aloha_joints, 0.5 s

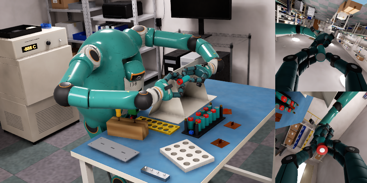R joints 44 80 -39 101 -3 49 47, 476 -190 297, 21 98 0, -56 12 82, 16, tips 0 -17 145, 12 16 146, -12 17 146. L joints 86 37 -75 74 3 48 3, 489 -134 298, -22 -98 2, 94 -22 -25, 17, tips 0 18 145, 12 -16 147, -12 -16 146. Torso joints 473. Base. Camera 1053 -1454 793, -50 79 -35, 86 50 -8
[1.504, 0.643, -1.307, 1.297, 0.049, 0.842, 0.052, 0.13, 0.000, 0.018, 0.145, 0.012, -0.016, 0.147, -0.012, -0.016, 0.146, 0.768, 1.396, -0.676, 1.755, -0.044, 0.857, 0.825, 0.13, 0.000, -0.017, 0.145, 0.012, 0.016, 0.146, -0.012, 0.017, 0.146, 0.473, 0.000, 0.000, 0.000]

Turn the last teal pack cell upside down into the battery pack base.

[1.504, 0.643, -1.307, 1.297, 0.049, 0.843, 0.051, 0.01, 0.000, 0.002, 0.138, 0.012, -0.003, 0.142, -0.012, -0.004, 0.142, 0.768, 1.395, -0.675, 1.754, -0.044, 0.858, 0.825, 0.20, 0.000, -0.022, 0.146, 0.012, 0.021, 0.147, -0.012, 0.022, 0.147, 0.473, 0.000, 0.000, 0.000]
